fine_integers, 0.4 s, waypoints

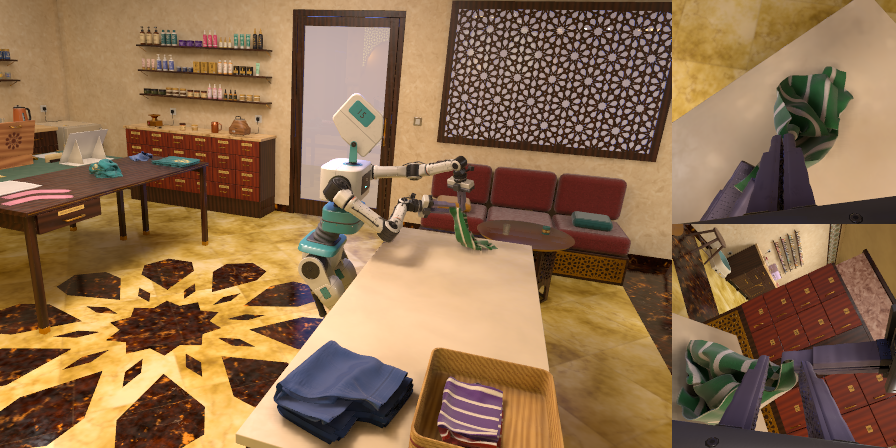R 580 141 206, 94 34 -3, 21 -49 85, 36. L 632 148 211, 17 30 -94, 87 -50 0, 2. Base. Camera 628 -2376 857, -24 92 -30, 96 27 5
57965,14053,20615,15426,12471,18127,3565,63242,14756,21116,-25357,-14682,-4472,178,0,0,0

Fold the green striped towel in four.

57967,14069,20606,15423,12473,18127,0,63238,14757,21122,-25347,-14697,-4469,0,20,0,-1
